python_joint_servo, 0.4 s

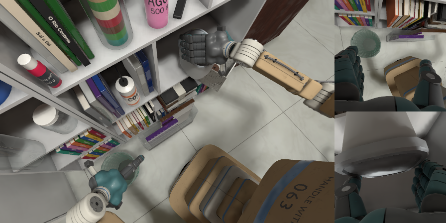R joints 1 36 116 9 -63 -41, 572 -445 214, 77 -23 -60, 42 89 19, 144, tips 0 -92 180, 43 78 183, 14 78 183, -14 78 183, -43 78 183. L joints 15 14 103 32 -101 85, 499 201 105, 15 -31 -94, -32 -91 25, 156, tips 0 97 180, 43 -93 183, 14 -93 183, -14 -93 183, -43 -93 183. Torso joints 389. Camera 360 61 863, 19 -24 -95, -79 -61 -1
right.servo_j([0.012, 0.631, 2.025, 0.153, -1.095, -0.713])
right.gripper.move(0.144)
right.move_thumb(0.000, -0.092, 0.180)
right.move_index(0.043, 0.078, 0.183)
right.move_middle(0.014, 0.078, 0.183)
right.move_ring(-0.014, 0.078, 0.183)
right.move_little(-0.043, 0.078, 0.183)
left.servo_j([0.268, 0.236, 1.792, 0.554, -1.761, 1.487])
left.gripper.move(0.156)
left.move_thumb(0.000, 0.097, 0.180)
left.move_index(0.043, -0.093, 0.183)
left.move_middle(0.014, -0.093, 0.183)
left.move_ring(-0.014, -0.093, 0.183)
left.move_little(-0.043, -0.093, 0.183)
torso.move(0.389)

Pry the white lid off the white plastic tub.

right.servo_j([-0.086, 0.666, 2.163, 0.382, -1.027, -0.964])
right.gripper.move(0.129)
right.move_thumb(0.000, -0.070, 0.187)
right.move_index(0.043, 0.068, 0.185)
right.move_middle(0.014, 0.068, 0.185)
right.move_ring(-0.014, 0.068, 0.185)
right.move_little(-0.043, 0.068, 0.185)
left.servo_j([0.143, 0.287, 1.815, 0.812, -1.563, 1.259])
